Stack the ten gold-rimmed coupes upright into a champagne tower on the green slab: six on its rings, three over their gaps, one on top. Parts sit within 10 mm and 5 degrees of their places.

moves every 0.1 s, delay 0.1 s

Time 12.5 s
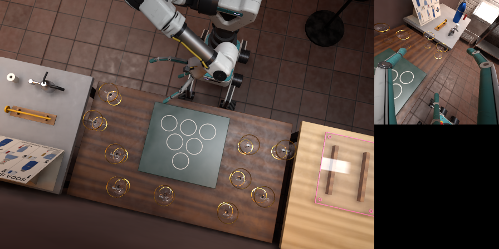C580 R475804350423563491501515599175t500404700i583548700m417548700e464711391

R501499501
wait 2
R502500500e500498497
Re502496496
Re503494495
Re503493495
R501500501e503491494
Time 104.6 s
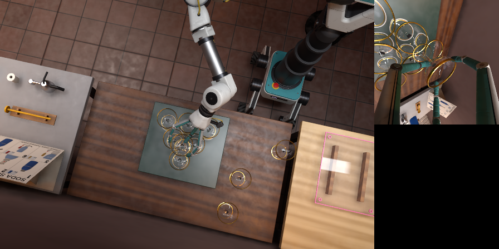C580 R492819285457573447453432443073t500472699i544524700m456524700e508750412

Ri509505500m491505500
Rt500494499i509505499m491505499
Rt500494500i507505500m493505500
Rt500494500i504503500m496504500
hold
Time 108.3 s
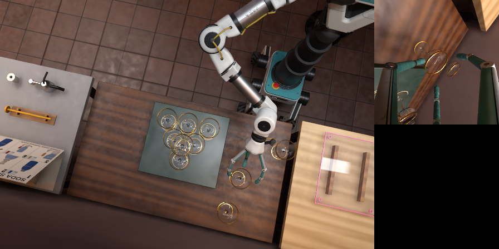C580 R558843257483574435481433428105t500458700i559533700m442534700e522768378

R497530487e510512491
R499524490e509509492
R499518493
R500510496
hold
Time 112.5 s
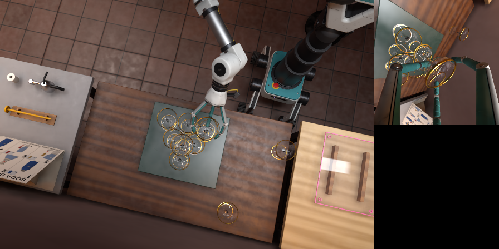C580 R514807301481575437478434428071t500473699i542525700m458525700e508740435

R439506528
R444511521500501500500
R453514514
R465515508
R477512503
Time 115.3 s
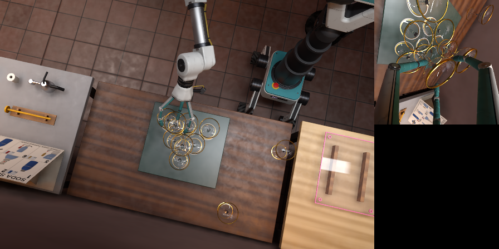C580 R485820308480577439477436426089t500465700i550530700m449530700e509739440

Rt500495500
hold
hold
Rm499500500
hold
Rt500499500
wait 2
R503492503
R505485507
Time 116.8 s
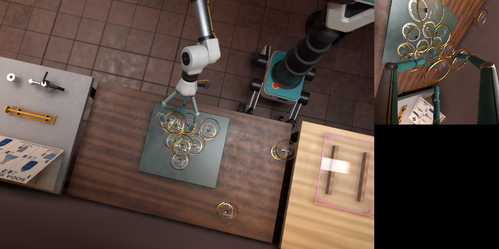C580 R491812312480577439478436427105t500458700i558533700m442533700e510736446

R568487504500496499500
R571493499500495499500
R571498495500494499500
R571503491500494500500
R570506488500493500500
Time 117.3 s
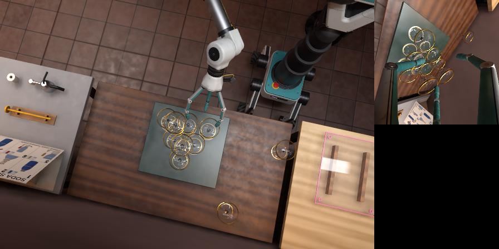C580 R517807313484577438482436425105t500458700i558533700m442533700e510735446

R569509486500493500500
R568511484500493499500e493517461
R567514483500493499500e495518457
R566515482499493500500e497518452
R566518482500493500500
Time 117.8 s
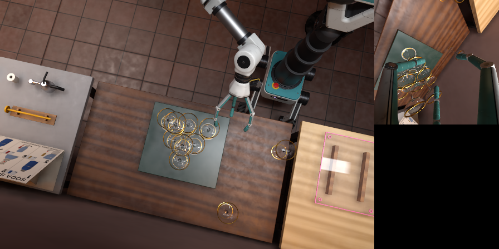C580 R545811307490577437489436424105t500458700i558533700m442533700e507743431

R566519481500493500500
R565521481500493500500
R564522482499493500500
R564524483499493500500e514529447
R564525484499494499500e518529447
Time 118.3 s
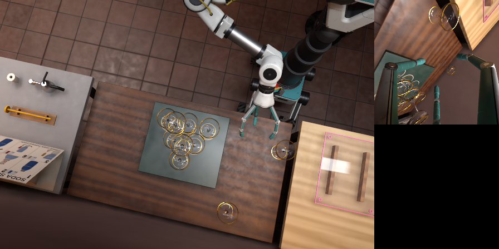C580 R571820300496577436496436423105t500458700i558533700m442533700e509753408

R564526484500495499500e521530448
R562527486500495500500e524531451
R557526488500496500500e525530457
R551524491500496500500e524527465
R541520494e521522474
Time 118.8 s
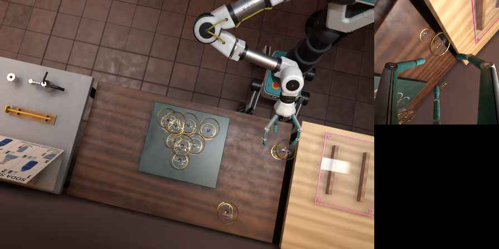C580 R596831293501577436501436423105t500458700i558533700m442533700e518766385

R531516496
R519510498
hold
hold
hold
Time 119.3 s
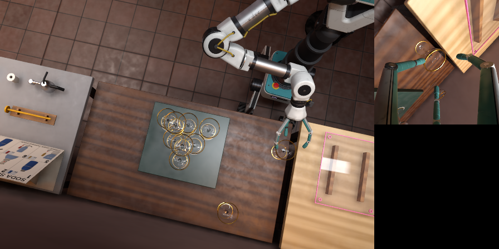C580 R608837291503577436503436423105t500458700i558533700m442533700e525773377

R502499500
hold
R502503499
R501509496
R501519492
R502528488
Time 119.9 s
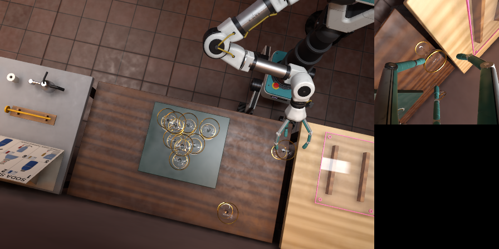C580 R608839290503577436503436423105t500458700i558533700m442533700e525774377

R502533486499499500500e507511498
R502533486
R501528488
R502522491
R501515494500500500500
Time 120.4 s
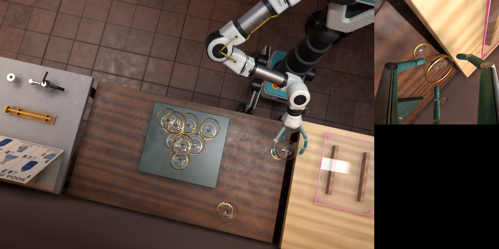C580 R608852285503576435504435424105t500458700i558533700m442533700e529779375

hold
hold
hold
hold
Rt500509500i491495501m509495501
hold
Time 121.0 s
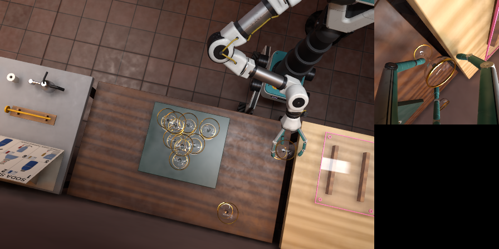C580 R608855284503576435503435424104t500458700i558533700m442533700e530780375

Rt500509499i491495500m509495500
Rt500508499i493496500m507496500
Rm506497499
Ri495497499m505497499
Rt500503500
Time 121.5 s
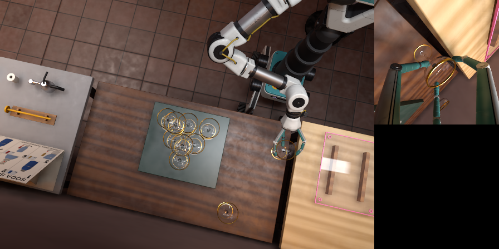C580 R608855283503576436503435424076t500472699i545526700m455526700e530780375

Rt500504500i496498499m504498499
Rt500506500i494497499m506497499
Ri493496500m508496500
Ri491495500m508496500
Rt500505499
Rt500505498m509496499
hold
R502495501
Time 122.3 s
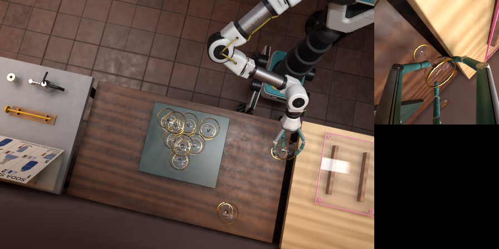C580 R608855283503576436503435424073t500473700i544525700m456525700e530780375

R502489501
R499480501500501500500
R496471502500502500500
R488462505500506500500e488482503
R478456508500510500500e485478507
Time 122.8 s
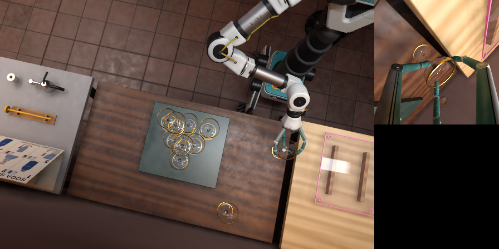C580 R608850284503576435503435424073t500473699i545525700m456525699e529779375

R467452511500515501500e482477511
R459452512500518501500e482477514
R455455513500521500500e483479515
R452460513500523500500e485481515
R452464512500523500500e487482514
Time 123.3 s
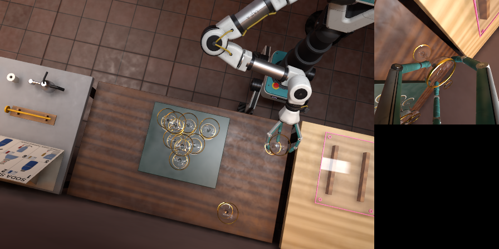C580 R594832287490576436488435425073t500473699i545525700m456525699e523770379

R452468511500524500500e488484513
R452471511500524501500e489485512
R452474510500524501500
R451477510501524501500
R451480510501524500500
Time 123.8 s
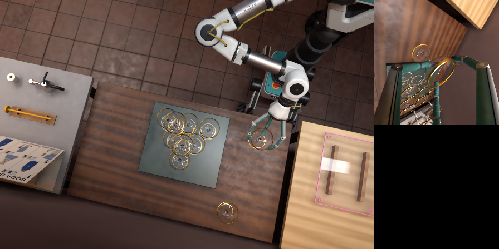C580 R572820292471576443464435433072t500474699i545524700m456525699e518764384

R449481510500524500500
R447483510500524500500e492488514
R445485510500524501500e491487515
R442487511500524500500e491486517
R440490511500523500500e491487519
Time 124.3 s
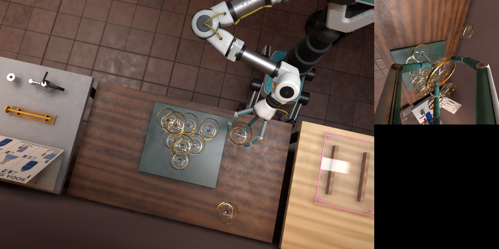C580 R549813296454577456443436448072t500474699i545524700m456524699e515759388

R438492512500522500500e491489522
R440495512500519501500e492490521
R446498511500516501500e492492522
R455501510500512501500e493492520
R465503507499508500500e495495517
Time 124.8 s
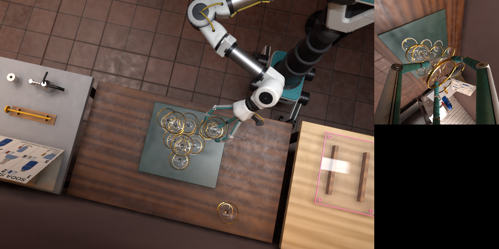C580 R524811301443577471431436466072t500474699i545524700m456524699e512755396

R476503505499505500500
hold
R496500502500501501500
R500498501
hold
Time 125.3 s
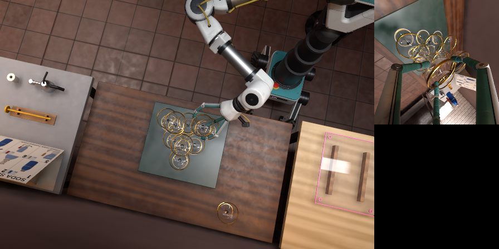C580 R514813303441577475428436472072t500474699i545524700m456524699e510754400

hold
R498502499499500502500
R495506498498500503500
R493511498498500504500
R493512498498500505500
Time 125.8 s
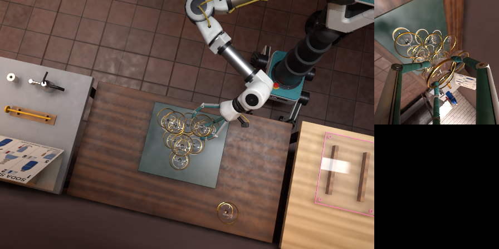C580 R513814303440576475429435473072t500474699i545524700m456524699e510755400

R495512499498500504500
R496510499498500503500
R498507500
R500505501
R501503501
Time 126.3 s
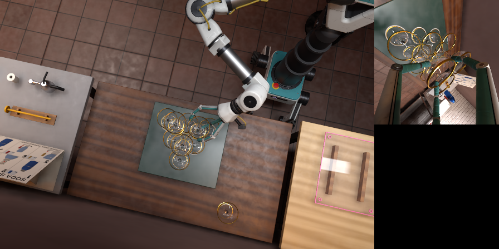C580 R510818302436572473432431474072t500474699i545524700m456524699e511757400

hold
hold
hold
Rt500493501i509505500m491505500
Rt500492501
Rt500492501i509505500m491505500
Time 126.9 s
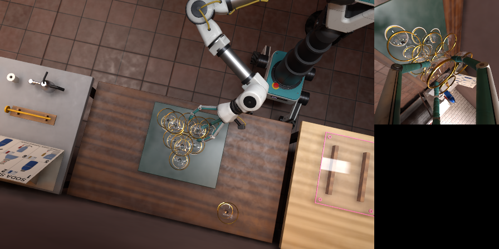C580 R509819302436572473433431474078t500471700i547526700m454526699e511757400

Rt500494500i509506499m491505499
Rt500494500m494504500
Rt500494499
Rt500494500i501501500
hold
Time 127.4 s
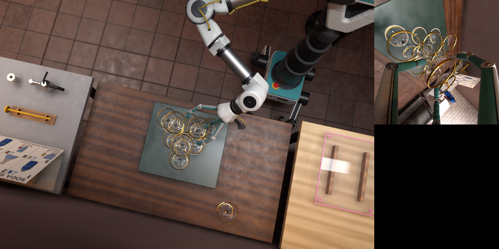C580 R509819302436572473433431474103t500460700i559533699m442533699e511757400

Rt500498500
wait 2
R504492502
R508485502
R515477502500499500500
R524472499500498500500
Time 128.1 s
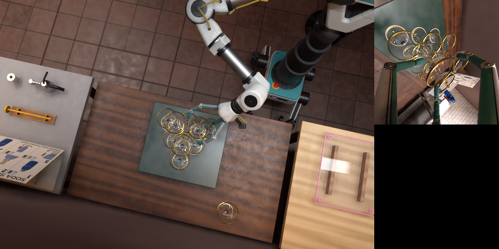C580 R510817302436572473433431474105t500457700i559533699m442533699e511757400

R535472488500494500500
R544475474501490500500e507498471
R545485460501486500500e511500464
R542494450501483500500e513502463
R536503443501481500500e513504467
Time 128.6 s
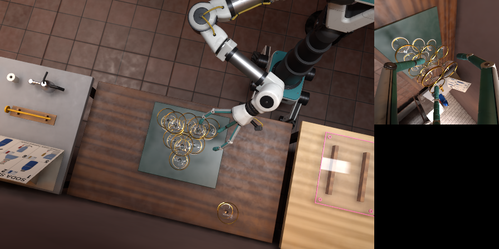C580 R525808293440572466436431466105t500457700i559533699m442533699e513756392

R531510440500479500500e512505472
R525515438500477500500
R521519437500476500500
R517523437500475499500
R514525437500475499500e511506482
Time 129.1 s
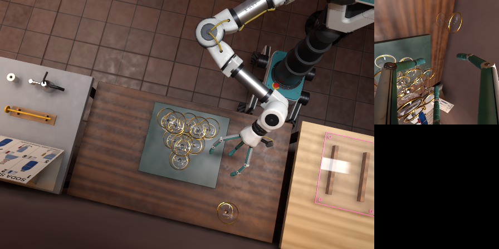C580 R537814267452573451449432448105t500457700i559533699m442533699e519759378

R511528438500475500500e512506482
R510529438500476500500e515507478
R508531439500478500500e519509475
R507532440499480500500e522510472
R506531445499483500500
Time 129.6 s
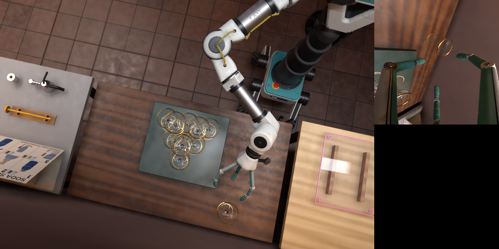C580 R542826241470574440468433433105t500457700i559533699m442533699e525761369

R505529452499486500500
R503524463499490500500
R502519473
R501512485499497500500
hold
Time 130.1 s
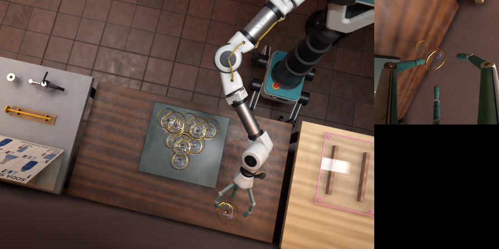C580 R544837223480574436479433429105t500457700i559533699m442533699e535765358

R501501498
hold
R501499500500500500500
R501499501
hold
R500502500
R500508497
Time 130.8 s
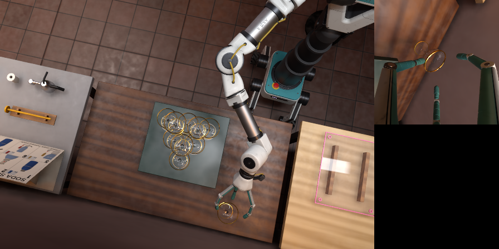C580 R544838222481574435480432429105t500457700i559533699m442533699e536766357

R499518492
R498527488
R497532486e524514485
R497532487e525514485
R498527489e523512486
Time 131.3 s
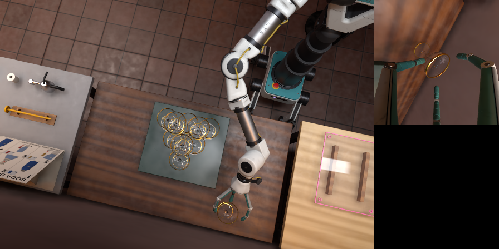C580 R543847218481574435479433429105t500457700i559533699m442533699e542770354

R499520492
R499514495
hold
hold
hold
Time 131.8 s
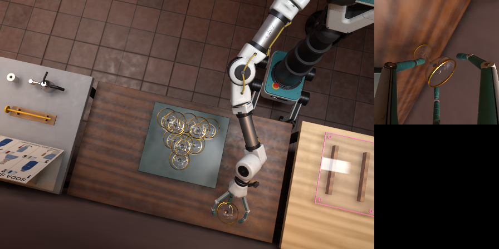C580 R542855215481574435480433429105t500457700i559533699m442533699e548773350

hold
Rt500507500i491496501m509495501
Ri491495501
Rt500507500i491495500m509495500
Rt500507500i492495500m508496500
Rt500506500i493496500m506496500
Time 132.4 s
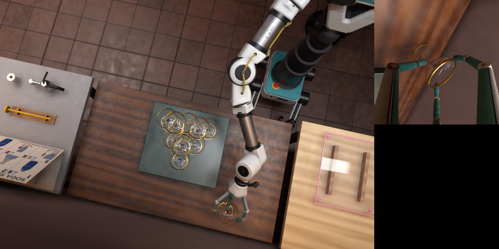C580 R542855215481574435480432429086t500465700i549528700m452528700e549774350

Rt500506500i495497500m505497500
Rt500505500i494497499m507496499
Rt500503500i493497499m508496499
Ri492497500m510496500
Ri490497500m510497500
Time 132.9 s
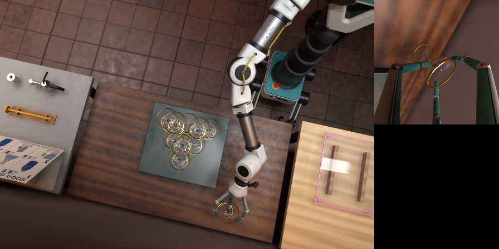C580 R542855215481574435480432429074t500473700i545525700m455525699e549774350

Rt500501500
Ri490499499m509498499
hold
hold
R501490501
R501481502
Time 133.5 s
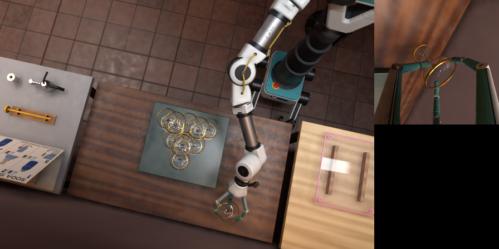C580 R542855215481574435480432429070t500473700i542525700m458524699e549774350

R500466504500501500500
R498455509500502500500
R495443516500503500500e471473513
R491436522500504500500e466469518
R488434529501506500500e465468523
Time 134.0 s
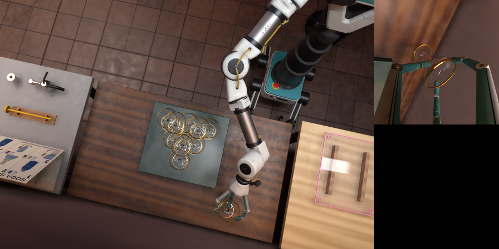C580 R541840218479574436478432430070t500473700i542525700m458524699e542768353

R486435535501507499500e465469526
R485436539501507499500e467472528
R483438542501508500500e469472530
R482441544501508500500e471473532
R480443546501509500500
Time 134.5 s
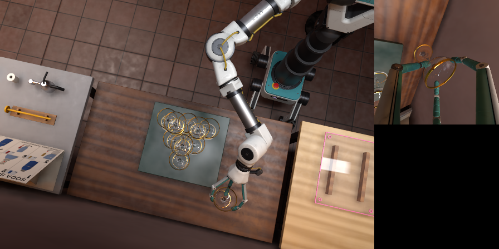C580 R534815232474574438471433432070t500473700i542525700m458524699e527756363

R479446549501509500500
R478448551501509499500
R477451553501509499500
R476455555501509499500
R475459557501509500500e481482543
